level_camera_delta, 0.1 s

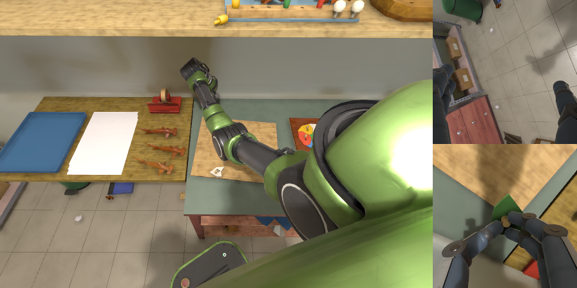R -31 692 700, 1 100 0, -81 0 -58, 3, tips 0 -11 146, 12 12 147, -12 7 146. L -526 819 -217, -43 80 43, 69 59 -42, 126, tips 0 75 145, 12 -74 147, -12 -74 147. Base. Head -32 56. Camera 819, 0 83 56, 100 0 0

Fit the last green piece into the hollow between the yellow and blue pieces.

R501500500500500500497t500502499i500496499m500500500 L501499500500500500500 B487478500
